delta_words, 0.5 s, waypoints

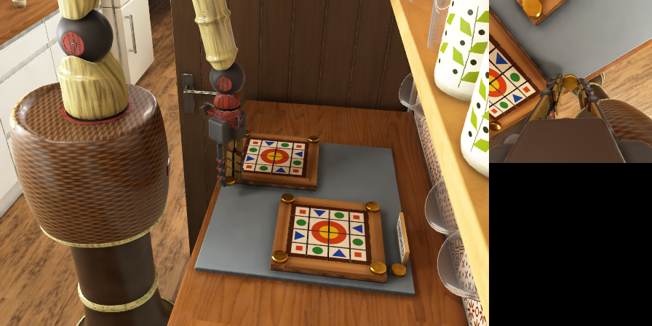R -39 760 1082, 0 100 -1, -63 -1 -77, 34. Base. Camera 843, 0 55 83, 100 0 0

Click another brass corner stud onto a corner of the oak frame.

R right 7 down 7 away 79 tipaway 1 cw 14 close 10
